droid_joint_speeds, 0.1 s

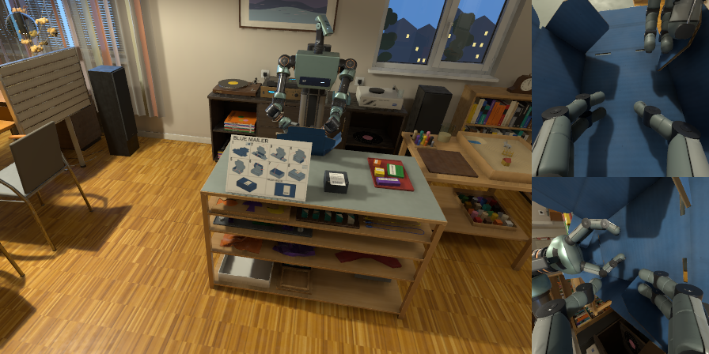R joints 24 2 84 53 -94 111, 571 -70 872, 14 78 -61, -11 -60 -79, 50, tips 0 -34 145, 12 33 146, -12 32 146. L joints 41 -9 52 35 -86 -2, 627 -2 821, 4 -66 -75, -99 7 -12, 38, tips 0 27 144, 12 -29 146, -12 -27 145. Torso joints 675. Base. Camera 2497 37 1754, -83 -13 -54, -18 98 3

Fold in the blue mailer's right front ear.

[0.05, 0.04, -0.05, 0.04, -0.01, 0.00, 0.60, 0.000, 0.000, 0.000, 0.000, 0.000, 0.000, 0.000, 0.000, 0.000, 0.00, 0.00, 0.00, 0.00, 0.00, 0.00, 0.66, 0.000, 0.000, 0.000, 0.000, 0.000, 0.000, 0.000, 0.000, 0.000, 0.000, 0.000, 0.000, 0.00]
